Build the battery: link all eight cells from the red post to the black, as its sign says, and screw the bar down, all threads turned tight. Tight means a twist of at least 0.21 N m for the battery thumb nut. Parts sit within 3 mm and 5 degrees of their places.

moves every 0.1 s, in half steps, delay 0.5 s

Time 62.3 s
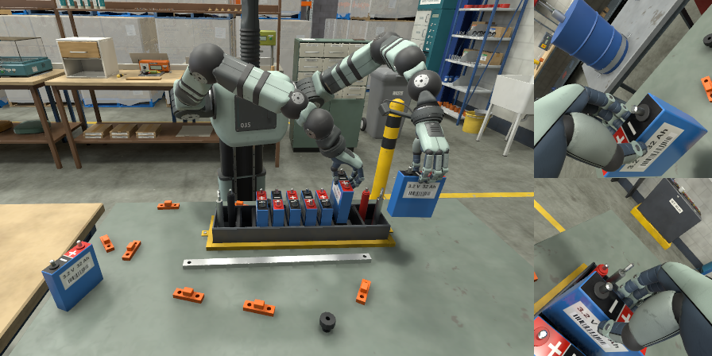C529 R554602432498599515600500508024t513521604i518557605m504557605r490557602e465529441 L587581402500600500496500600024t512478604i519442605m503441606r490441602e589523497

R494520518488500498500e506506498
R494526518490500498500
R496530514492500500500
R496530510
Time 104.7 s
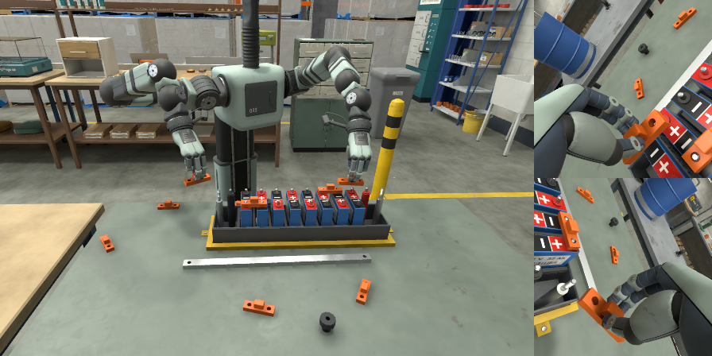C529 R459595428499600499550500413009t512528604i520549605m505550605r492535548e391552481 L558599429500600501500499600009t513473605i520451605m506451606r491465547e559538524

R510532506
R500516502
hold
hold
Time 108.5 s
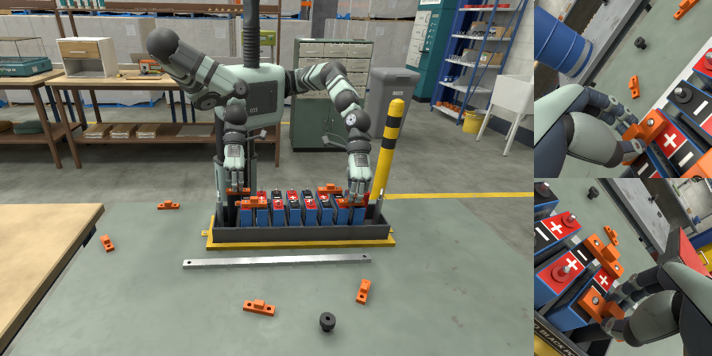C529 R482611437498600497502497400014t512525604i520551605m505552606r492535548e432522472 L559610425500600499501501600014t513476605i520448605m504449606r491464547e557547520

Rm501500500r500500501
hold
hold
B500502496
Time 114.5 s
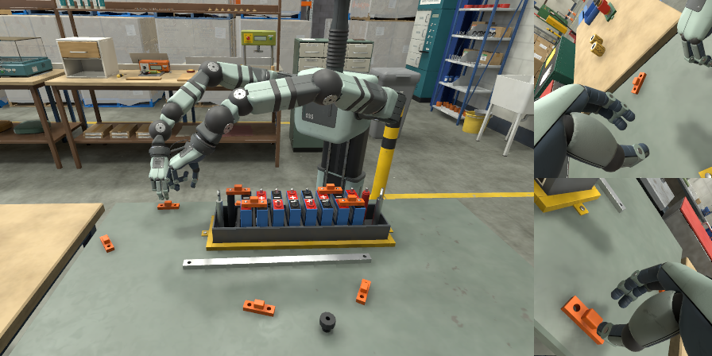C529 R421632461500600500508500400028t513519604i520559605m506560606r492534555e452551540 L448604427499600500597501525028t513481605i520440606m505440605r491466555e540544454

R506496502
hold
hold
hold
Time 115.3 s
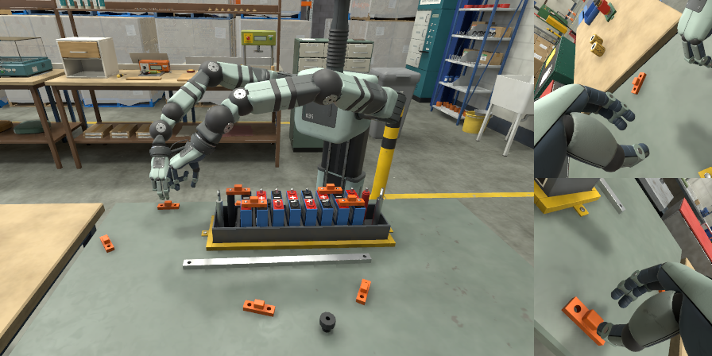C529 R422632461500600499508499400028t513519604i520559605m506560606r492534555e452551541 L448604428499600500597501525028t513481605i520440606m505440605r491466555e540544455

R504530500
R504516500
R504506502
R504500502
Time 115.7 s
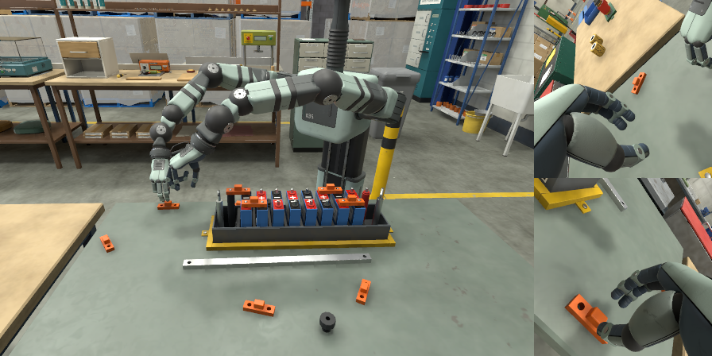C529 R421634461500600499508499400028t513519604i520559605m506560606r492534555e451552540 L448604428499600500597501525028t513481605i520440606m505440605r491466555e540544455

hold
hold
Rt500503500i500496500m500496500
Rt500505500i500494500m500494500
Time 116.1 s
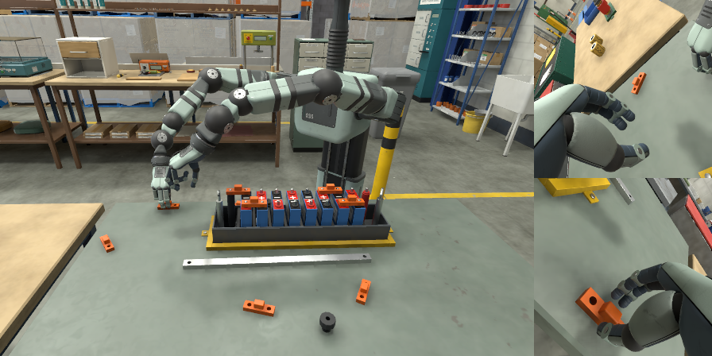C529 R421640461500600499508499400028t513519604i520559605m506560606r492534555e451556539 L447604428499600500597501525028t513481605i520440606m505440605r491466555e540544455

Rm500494500
Rt500504500i500494500m500494500
Rt500503500i500494500m500494500
Rt500503500i500494499m500494499
Rt500504500i500494499m500494499
Rt499500500i499498500m500498500
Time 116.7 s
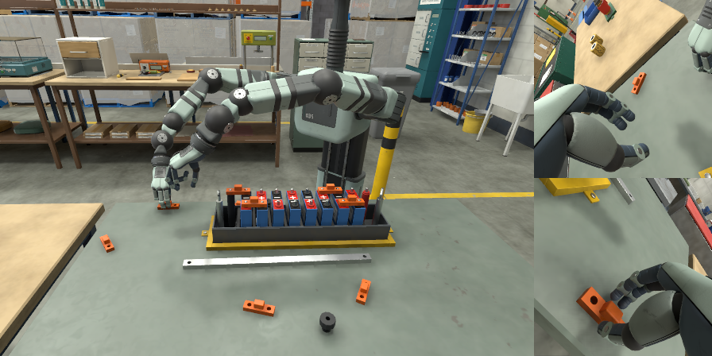C529 R421640462500600499508499400023t513521604i520556606m506557606r492534555e451556539 L448604428499600500597501525028t513481605i520440606m505440605r491466555e540544455

Rt500507498i499497499m499497498
Rt501514496i498495498m499495497r500500498
Rt502518494i498493497m499492496
Rr500500497
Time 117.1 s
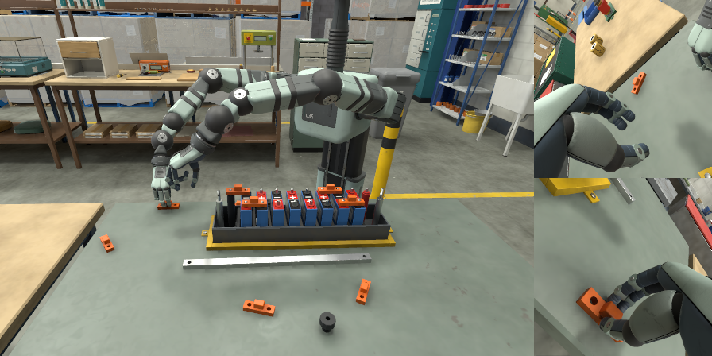C529 R421640462500600499508499400012t513525604i520550606m506550606r492534555e451556539 L448604428499600500597501525028t513481605i520440606m505440605r491466555e540544455

R504490500t502517494i499491497 L510498494500496500500
R504478500m500492496r500500498 L520498482500492500500
R512458500r500500498 L536498462500482500500
R526436496 L553498440500470502500
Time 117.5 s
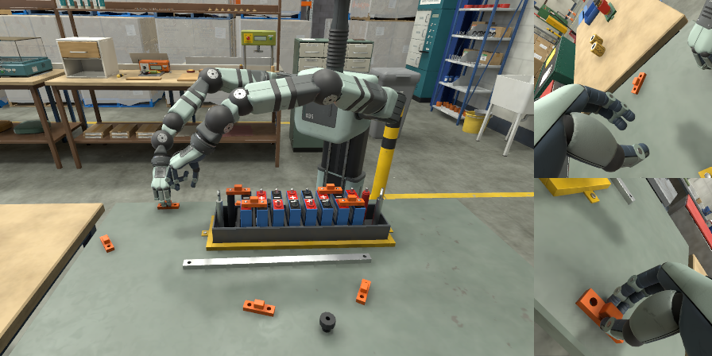C529 R421640462500600499508499400010t512525604i520548605m505548605r492534555e451556539 L448604428499600500597501525028t513481605i520440606m505440605r491466555e540544455

R548422488500502502500m499491496r500500498e508448512 L567502421500462500500
R572414481e512444510 L573510411500456500500
R590412477r500501498 L575524409500454500500
R598414473 L573540409500456500500
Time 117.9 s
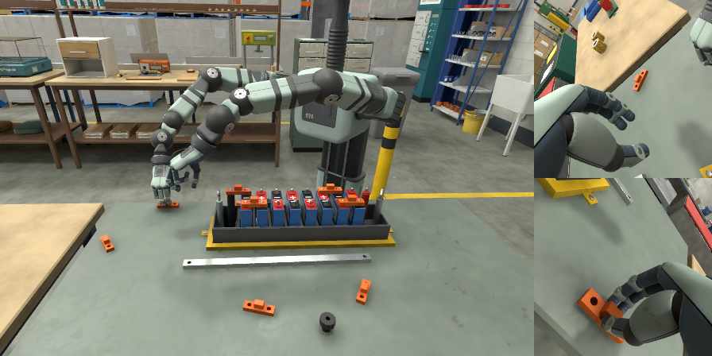C529 R421638461500600499508499400009t513527604i520548605m505548605r492534552e451555539 L449604426499600500596501528028t513481605i520440606m505440605r491466555e541543454

R600418471 L573552409500456500500
R602422471 L573558407500454500500
R602434473502502500500r500501499 L573560409500456500500
R602456473 L575562409500456500500
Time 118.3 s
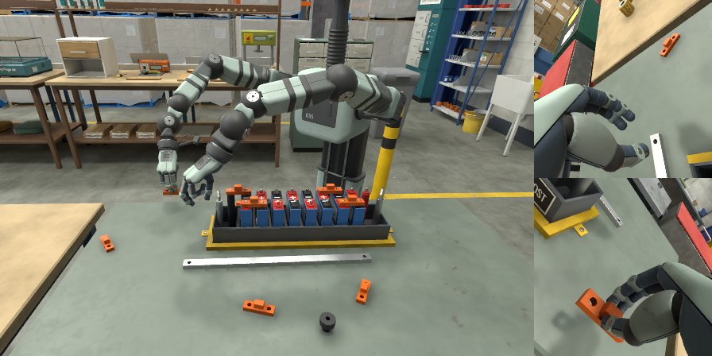C529 R431623459500600499507499400009t513527604i520548605m506548605r492534550e453543543 L462605409499600500585501553028t513481605i520440606m505440605r491466555e548540446

R602476473e526484466 L571556413500458500500
R602490471e526492460 L565550419500460498500
R600498471 L549534440498468498500
R600500473 L532518468498480500500
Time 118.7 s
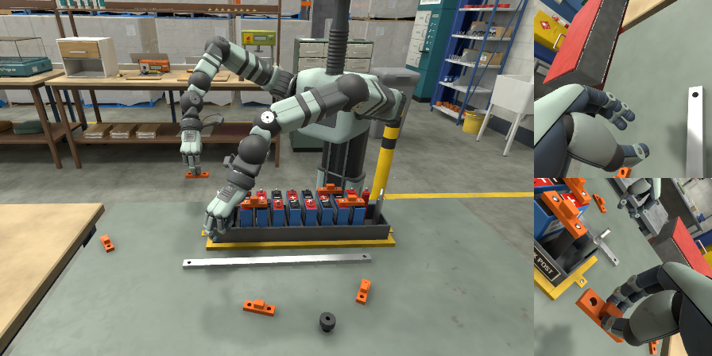C529 R452605453500600499507499400009t513527604i520548605m506548605r492535548e459529543 L477616389499600500561500579028t513481605i520440606m505440605r491466555e553545440

R596504475 L518504486e484552516
R592512477498502500500
R576520481 L506498506500498500500
R552526488
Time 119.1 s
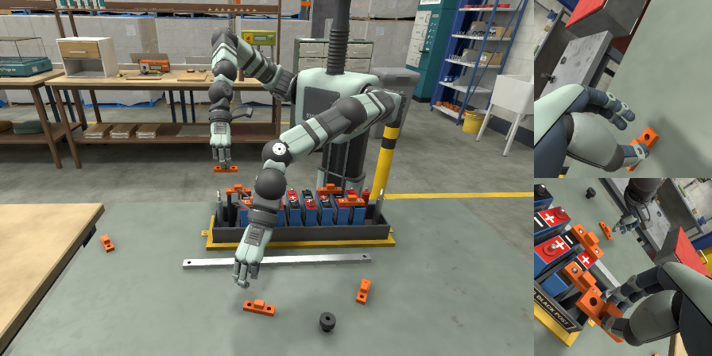C529 R475598446500600500506500400009t513527604i520548605m506548605r492536547e466523537 L493629369500600501532499595028t513481605i520440606m505440605r491466555e551560437

R528524494 L504498508498500500500
R510514498
R502506502 L504496506
hold
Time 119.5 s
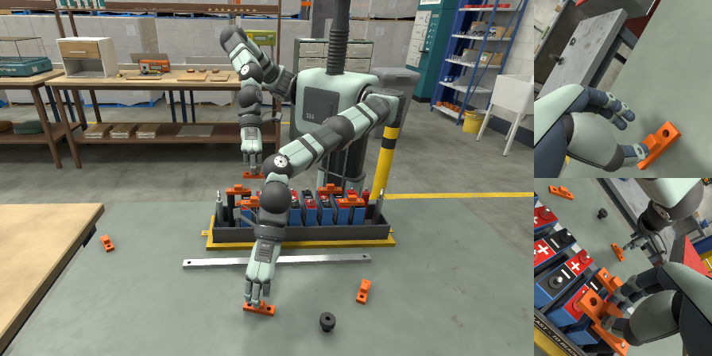C529 R496600440500600500505500400009t513527604i520548605m506548605r492536547e475521526 L496632363500600500524500597028t513481605i520440606m505440605r491466555e548570440

hold
hold
hold
hold
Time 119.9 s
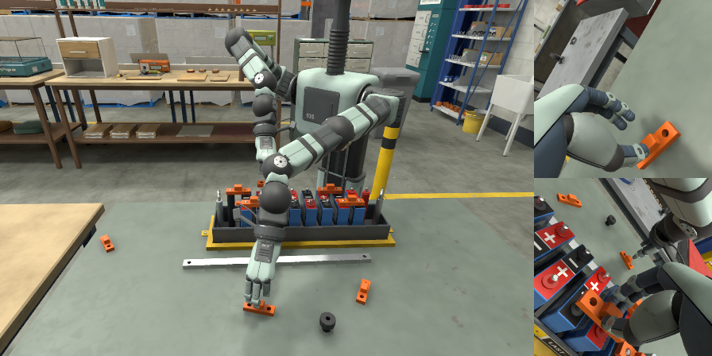C529 R504605438500600500505500400009t513527604i520548605m506548605r492536547e479523521 L496632363500600500523500597028t513481605i520440606m505440605r491466555e548570440

R500498504
R498498506
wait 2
R500500502 L506500508
R502504500498504500500 L510506508e508492492
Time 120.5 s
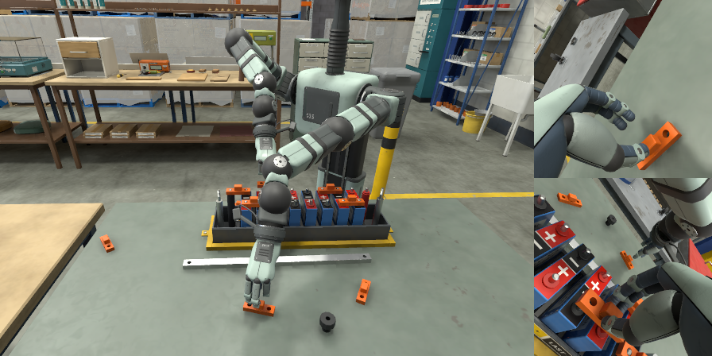C529 R504605438500600499505500400009t513527604i520548605m506548605r492536547e479523521 L496632363500600500523500597028t513481605i520440606m505440605r491466555e547571441

R504510498496508500500 L514514506e514488486
R504512500 L510526508500502500500e508506494
R502510504 L508534506
R500510504498500500500 L504528508
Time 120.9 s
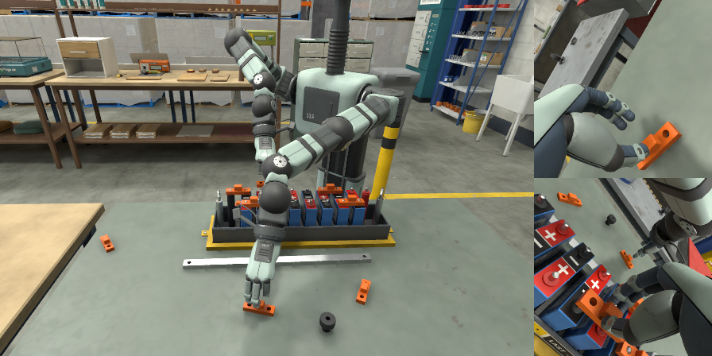C529 R504605438500600499505499400009t513527604i520548605m506548605r492536547e479523521 L496632363500600500523500597028t513481605i520440606m505440605r491466555e547571441

R500514504t503517494r500501499 L502516508
R500512504
R502508502
hold
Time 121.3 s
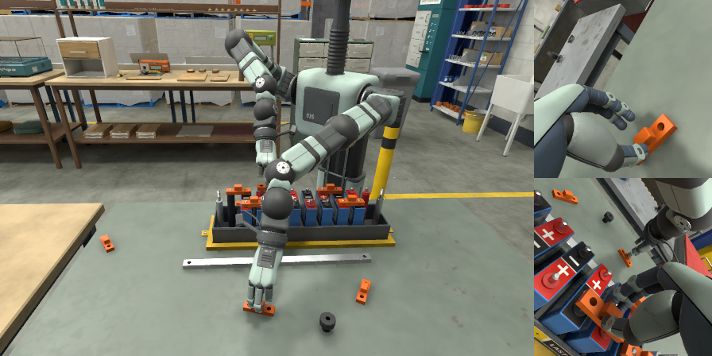C529 R504607437500600498501498400009t512527604i520548605m506548605r492536547e479524520 L498637363500600500524500597028t513481605i520440606m505440605r491466555e550569438

L506498506
hold
R500500502
hold
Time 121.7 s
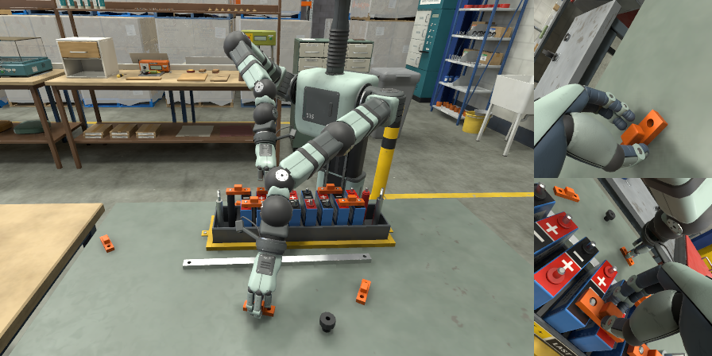C529 R504610438500600497501497400009t513527604i520548605m506548605r492536547e478526519 L497640363500600500524500597028t513481605i520440606m505440605r491466555e549574440

hold
Rt502509497i499496498m499496498 Lt500495500i499504500m500503500
Rt499500500i500499500m500499500 Lt500494500i499506500m500505500
Rt500499500i500501500m500501500 Lt500494500i500506500
Lt500495500i500506500m500505500
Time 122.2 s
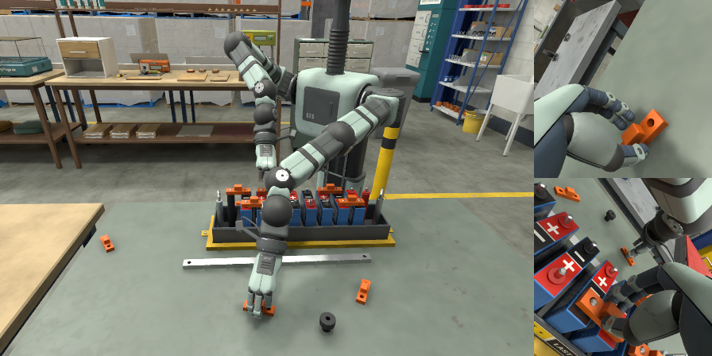C529 R504610438500600497501497400009t513526604i520548605m506548605r492537546e478526519 L498640363500600500524500597028t513481605i520440606m505440605r491466555e549574440

Rt500500499i500501500m500501500 Lt500495500i500506500m500505500
Rt500499500i500502500m500501500 Lt500495500i500506500m500505500
Rt500496500i500506500m500506500 Lt500499499i500501499m500505500
Rt500492500i500510499m500510499r500499504 Lt500497499i500503499m500501500
Rt500494500i500508500 Lt501490497i499505498m500502498
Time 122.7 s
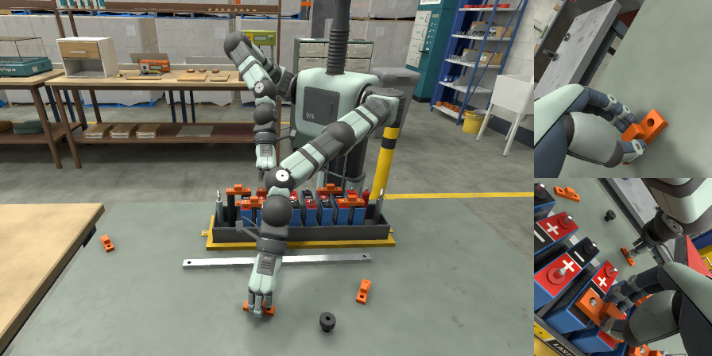C529 R504610438500600497501497400012t512524604i521549606m506549606r492537546e478526519 L498641363500600500524500597017t513475605i520446606m505445605r491466555e549574440

Rt500498500m499505500r500499504 Lt501483495i499508498m500505497r500500497
Rt500501500i499502500r500499504 Lt502480493i498510497m500507497
Rr500499504 Lm500508497
R500490502r500499504 L506490506r500500498
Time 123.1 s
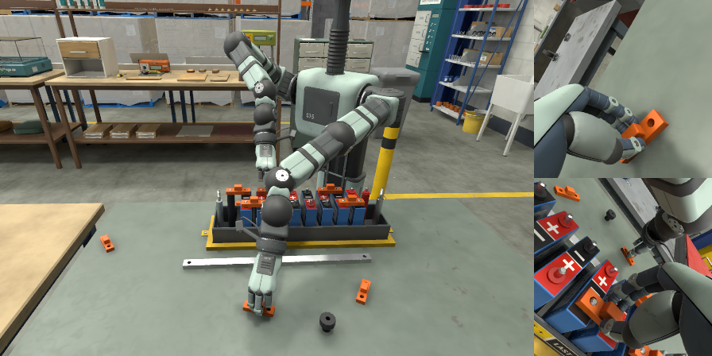C529 R504610438500600497501497400018t512522604i521553605m506553606r492536547e478526519 L497640363500600500524500597012t513474605i520450606m505450606r491466555e549574440

R500478502 L508480508r500500498
R500462504 L514466514500498500500i498510496r500500498
R498450508500502500500 L520450526500496500500
R494450514 L524440538500496500500m499508496r500499498
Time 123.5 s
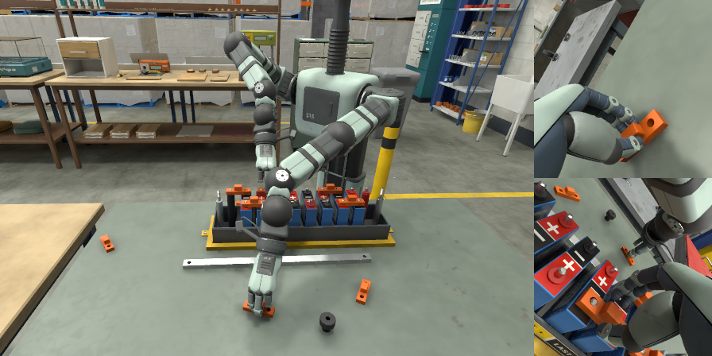C529 R504610438500600497501497400028t512519604i520559605m505560605r492535552e478526519 L497640363500600500524500597009t512471605i520450606m506449605r491466553e549574440

R480474528500506500500 L532434554500494500500
R466502540502510500500e474502526 L539434566502492500500
R448534554502516500500e460516528 L545430574502492500500r500499498
R433564571502520500500 L551424582502490498500
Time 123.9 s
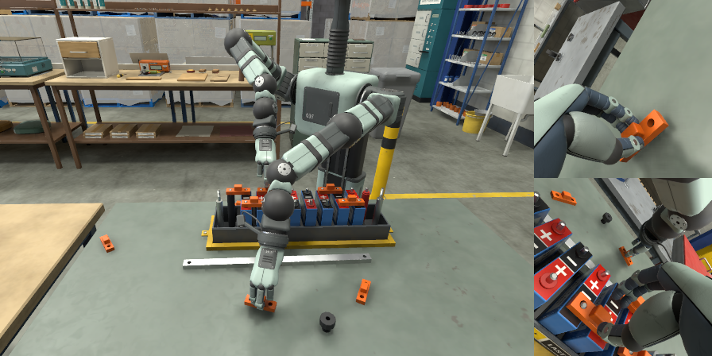C529 R504605438500600497501497400028t513519604i520559605m505560605r492534555e479523521 L499636365500600500523500597009t512471605i520450606m506449605r491466550e551567437

R429582575502520500500 L553424588502490498500
R435588573502520500500 L555432590502490498500
R452586556502516500500 L555450588502488498500
R470580534500510500500 L555472588502488500500e524444530
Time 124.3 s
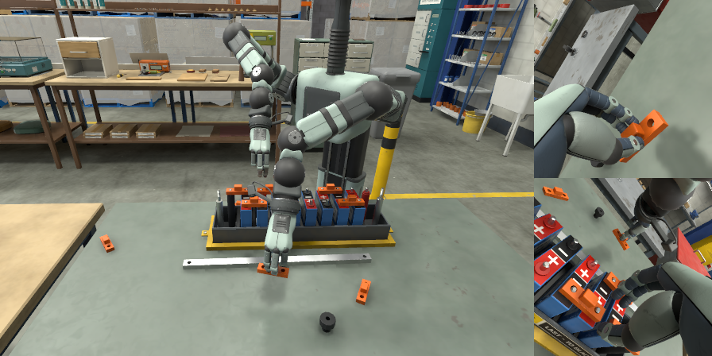C529 R498601444500600498495498400028t513519604i520559605m505560605r492534555e477520527 L506621376499600500518501598009t512471605i520451606m506449605r491465549e564546431

R486562516500504500500 L557490586502488500500e512436544
R496536506 L557498586502488498500t504482494e504444544
R500516502 L553502582502490498500e500454542
L551506576502490498500e498466534
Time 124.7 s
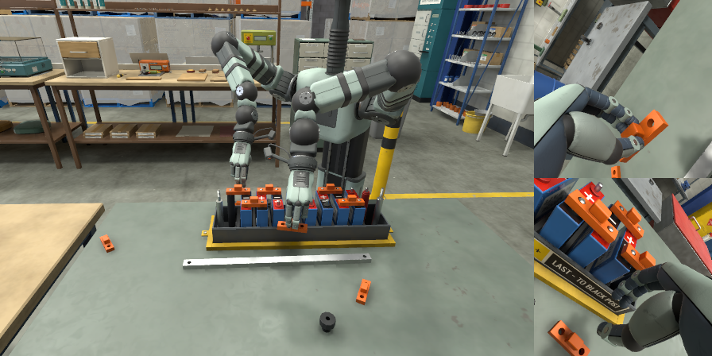C529 R483620459500600500480500402028t512519604i520559605m505560605r492534555e466526534 L518605394499600499511501599009t512471605i520451606m506449605r491464547e577530433

L541508560502492498500
L524510540
L512508522500498500500e490492516
L506504508500498500500e488490518
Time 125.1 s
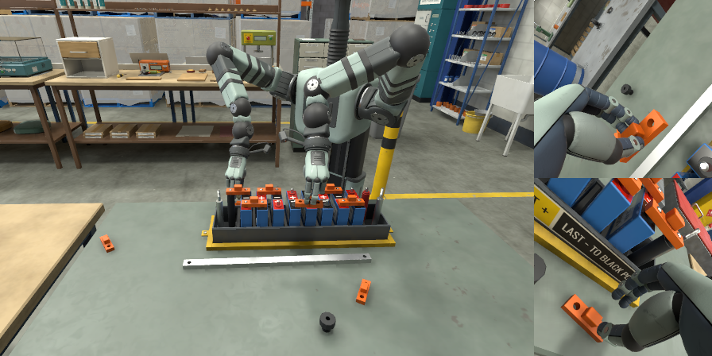C529 R480631462500600500477500403028t512519604i520559605m505560605r492534555e461535533 L530603413499600499502501600009t513472605i520451606m506450605r491464547e582517441

L502500504e492494510
hold
hold
hold
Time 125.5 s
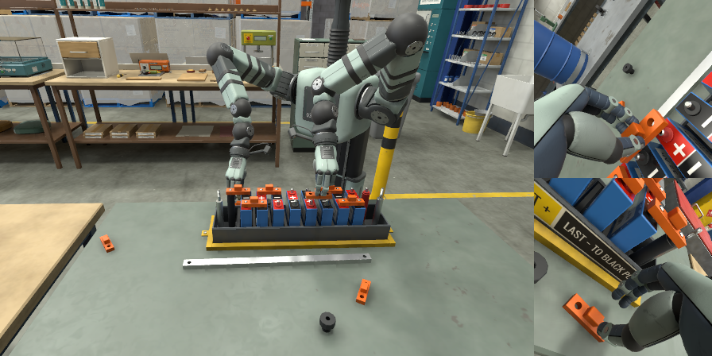C529 R480632462500600500477500403028t512519604i520559605m505560605r492534555e461535532 L537605424500600500497500600009t513472605i520450606m506450605r491464547e582512446

hold
hold
L500500502
L498498502
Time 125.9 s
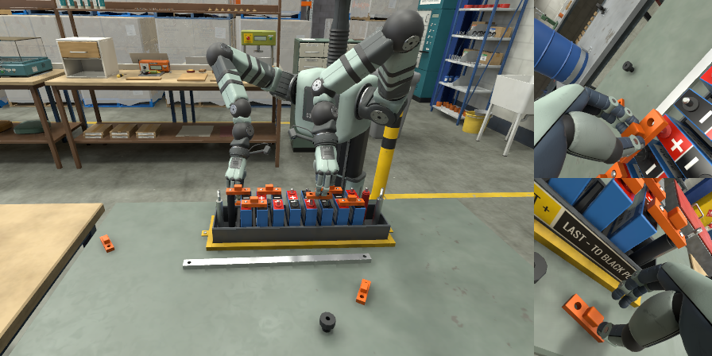C529 R480632462500600500477500403028t512519604i520559605m505560605r492534555e461535532 L537605424500600500497500600009t513472605i520450606m506450605r491464547e581510449

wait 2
R502500502 L502500502
R504506502 L506506502502496500500
R504516502 L510512502502494502500
R502528502 L508512502
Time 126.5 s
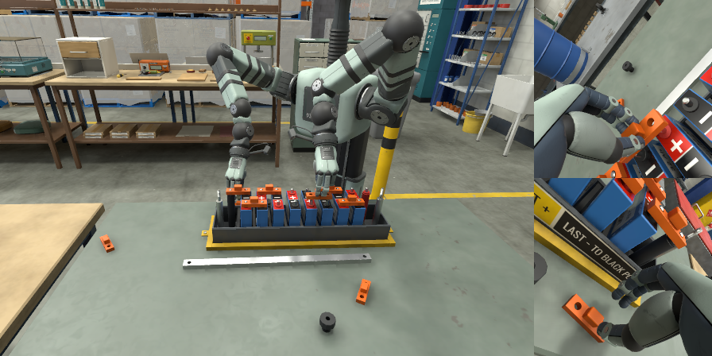C529 R480632462500600500477500403028t512519604i520559605m505560605r492534555e461535532 L537605424500600500497500600009t513472605i520450606m506450605r491464547e581510449

R502536502 L504512502500498500500
R502528500 L500512502
R502518502 L500512502
L502512502
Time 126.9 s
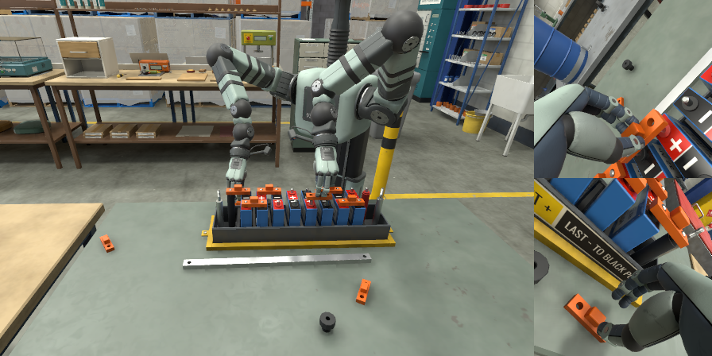C529 R480633462500600500477500403028t512519604i520559605m505560605r492534555e461536532 L537606424500600501495499600009t513472605i520450606m506450605r491464547e581510449

L502508502
L502504502
hold
hold
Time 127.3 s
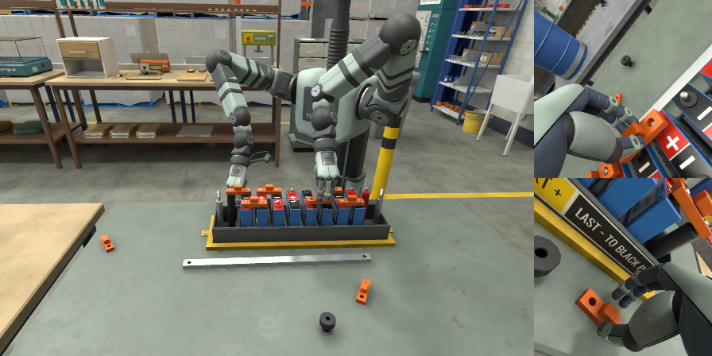C529 R481639462500600500477500403028t512519604i520559605m505560605r492534555e461540529 L538609424499600501493499600009t513472605i520450606m506450605r491464547e579512448

hold
hold
R502500500 Lt502481493i498509497m499506498
hold
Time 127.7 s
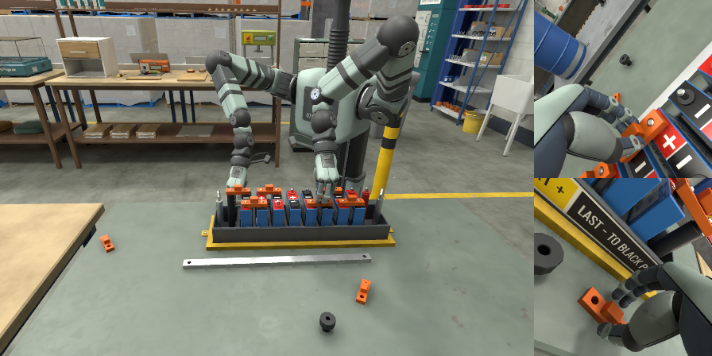C529 R481640462500600500477500403028t512519604i520559605m505560605r492534555e460541529 L538610424499600501493499600009t513472605i520451606m506450604r491464547e578512447

R502498500
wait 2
Rt500501500i500499500m500498500 Lt502486495i499507498m500505498
Rt500504500i500496500m500495500 Lt501495498i500503499m500502499
Rm500495500 Lt500501500i500499500m500499500
Rt500504500i500496500m500495500
Rt500504500i500496500m500495500 Li500499500m500499500
Ri500496500m500495500 Lt500501500i500499500m500498501
Rt500503500i500496500m500495500 Lt500502500i500497500m500496501
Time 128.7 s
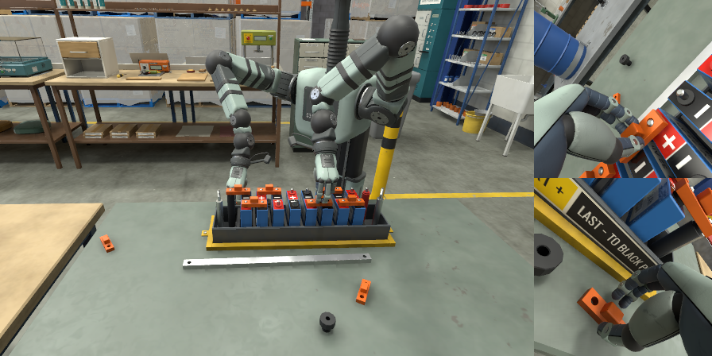C529 R481640462500600500477500403027t513519604i520559605m505559605r492534555e461541529 L538610424499600501493499600009t513472605i520450606m505450605r491464547e578513447

Rt500503500i500496500m500495500 Lt500507500i499493500m500491501r500501502
Rt500499500i500496500m500499499 Lt500507499i500492499m500490500r500501504
Ri500496500m500500499 Lm500494500r500501504
Rt500501500i500499500m500499499 Lt500502500i500498500m500499500r500501505
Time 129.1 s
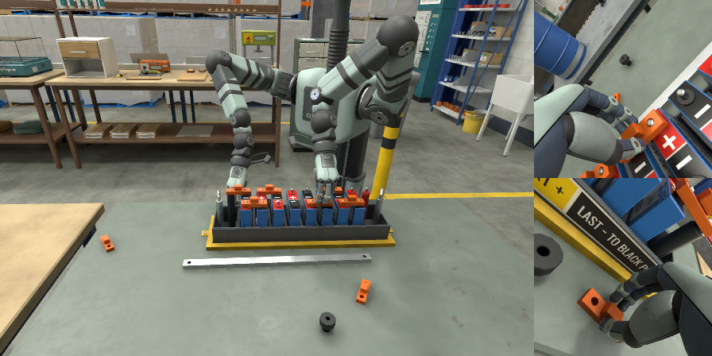C529 R481640462500600500477500403016t513524604i520554605m505552605r492534555e461541529 L538611424499600501493499600012t513474605i520449606m505449604r491464547e578513447

Rt501509498i500499499m500495499 Lr500501504
Rt501515496i499496498m500493498r500500497 Lr500501504
Rt502519494i499493497m500491496
R500498502t501517494m499491496 L500496502
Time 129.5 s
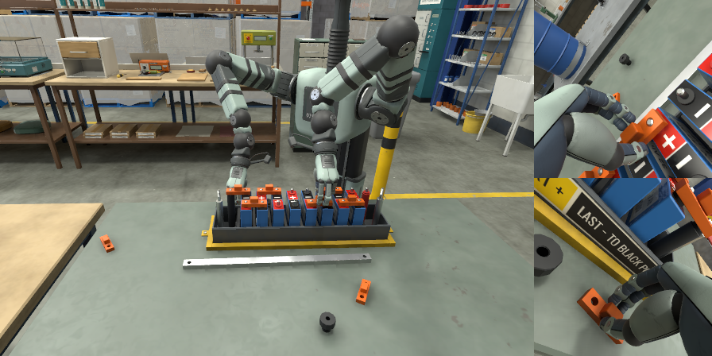C529 R481640462500600500477500403013t513524605i520550605m505549605r492534555e461541529 L538611424499600501493499600026t512480605i520442605m505440605r491465550e578513447

R500486502i499492497r500500498 L500486502
R502472502r500500498e500488510 L502472502
R506450500r500500498e504472516 L504454500500498500500
R512430498e512456518 L508440494500494500500
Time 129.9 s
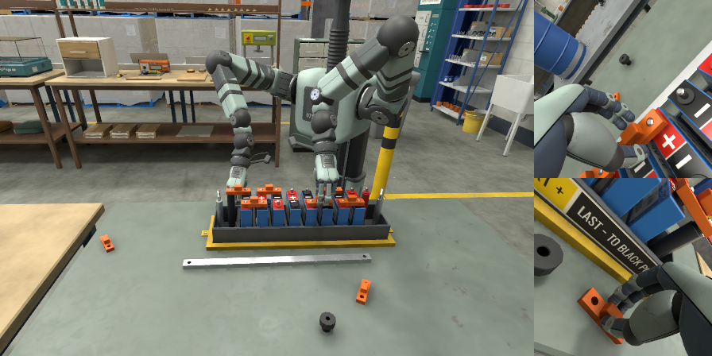C529 R481640462500600500477500403010t513527604i520549605m506548605r492534554e461541529 L538611424499600501493499600028t512481605i520441606m505440605r491467555e578513447

R528418490500496500500r500500498 L516452476500484500500
R546416480500492500500 L522476454500472500500
R566416465502488500500 L529510430500458500500e480514484
R582416455502484500500r500501498 L537540412500448500500e462528476
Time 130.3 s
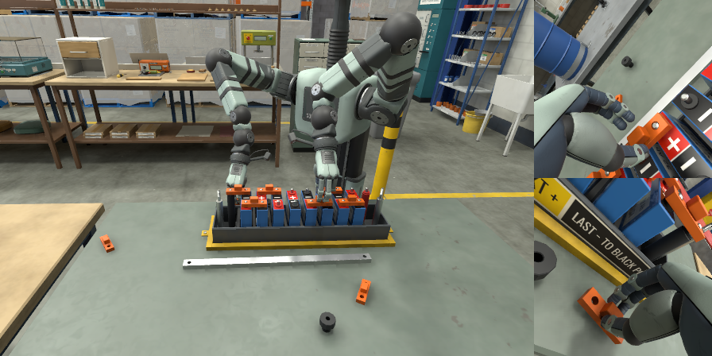C529 R481636462500600500477500403009t513527604i520549605m505548605r492534551e460539530 L538607424499600501493499600028t512481605i520441606m505440605r491467556e580511448

R590420453500484500500 L539562406500444500500
R594426455500484500500 L541576406500444498500
R594446455500484500500 L541582408498444498500
R592470457500484500500m500490495r500501499 L541582410498444500500
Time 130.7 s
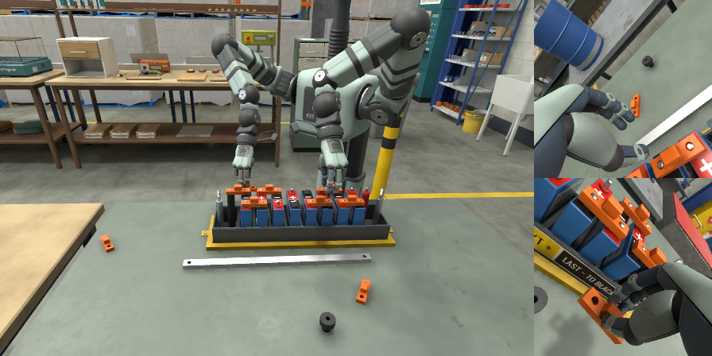C529 R488618459500600499481499402009t513527604i520549605m505548605r492534549e465528532 L541599417499600501477499597028t512481605i520441606m505440605r491467556e585508450

R580494461498486500500 L537576418498448500500
R564512469498488500500e532520456 L529566430498456500500
R540522482500492500500 L520544454498470500500
R520524494500496500500 L510520476498484500500
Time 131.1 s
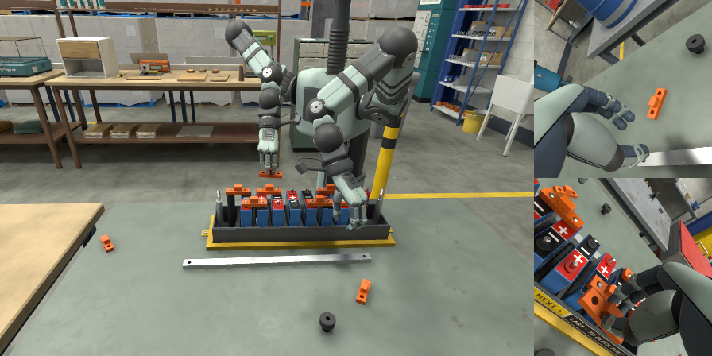C529 R508601448500600500494500400009t513527604i520549605m505548605r492535547e479518527 L550613395500600501438499579028t512481605i520441606m505440605r491467556e576518442

R508516502 L504504492498494500500
R502508506
hold
R500500502
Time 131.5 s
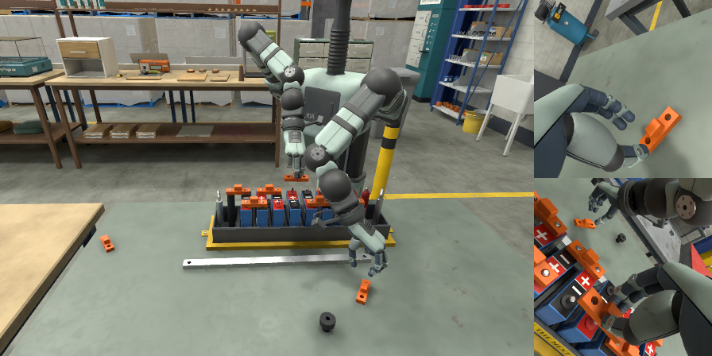C529 R524601440500600500504500400009t513527604i520549605m506548605r492536546e489518517 L557630378500600501414499551028t512481605i520441606m505440605r491467556e567539433

hold
hold
hold
hold
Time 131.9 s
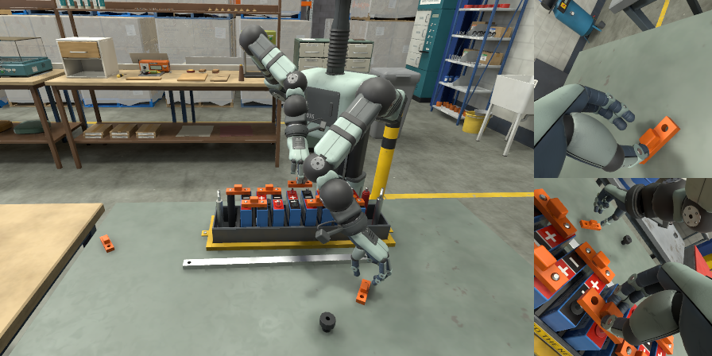C529 R526605439500600500505500400009t513527604i520549605m506548605r492536546e491521514 L558632376500600500412500547028t512481605i520441606m505440605r491467556e565544431

R498498506 L500496506
R498498506 L500496506
hold
hold
R502502502496496504500 L502506502
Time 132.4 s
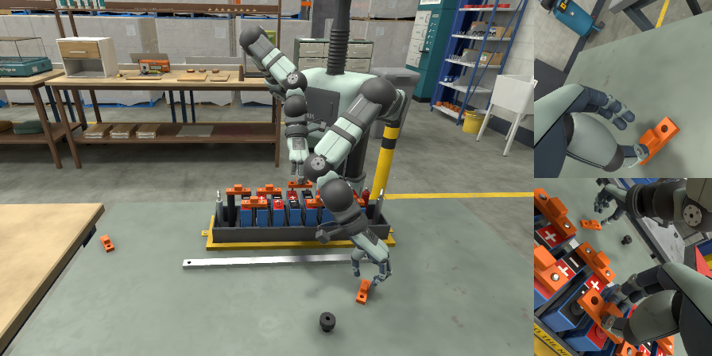C529 R526605439500600500505500400009t513527604i520549605m506548605r492536546e491521514 L558632375500600500412500547028t512481605i520441606m505440605r491467556e565544431

R504508502494494506500 L506516502
R504510502 L504528502
R502510502 L502536504
R500512504 L500528504
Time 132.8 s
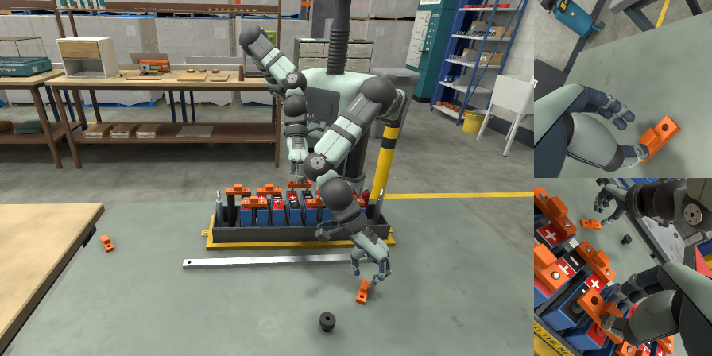C529 R526605439500600500505500400009t513527604i520549605m506548605r492536546e491521514 L558631376500600500412500547028t512481605i520441606m505440605r491467556e565544431

R500514504 L500516504
R500512504
R500508504 L500500504
hold
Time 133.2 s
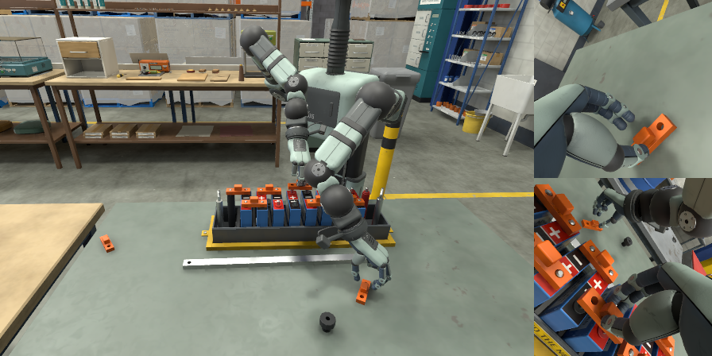C529 R526607439497600498507498400009t513527604i520549605m506548605r492536546e491521514 L559636376500600500412500547028t512481605i520441606m505440605r491467556e565546431

hold
hold
Rt501508498i499497499m499495498 Lt500495500i500504500m500503500
Rt499500500i500499500m500499500 Lt500494500i500506500m500505500
